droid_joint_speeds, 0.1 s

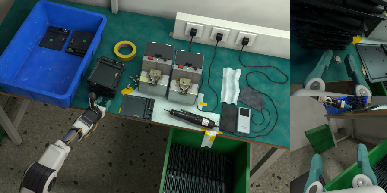R joints 75 46 15 107 -126 -93 -154, 344 -363 -16, 52 85 -7, 85 -52 4, 72. L joints -14 47 -5 75 163 8 19, 730 42 37, 89 -19 -41, -21 -98 0, 26. Torso joints 395. Camera -16 -225 1328, 53 6 -84, 19 -98 5

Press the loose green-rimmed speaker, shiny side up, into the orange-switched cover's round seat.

[0.00, 0.00, 0.00, 0.00, 0.00, 0.00, 0.00, 0.00, 0.00, 0.11, 0.01, -0.16, -0.01, -0.05, 0.01, 0.68, 0.000]
